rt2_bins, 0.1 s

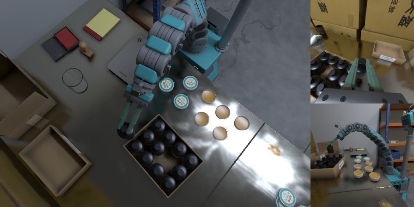R 759 182 980, 81 20 -55, 24 -97 0, 22. Camera 794 340 1653, -23 -20 -95, -67 74 1

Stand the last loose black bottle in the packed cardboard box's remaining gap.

0 125 146 128 128 129 135 255
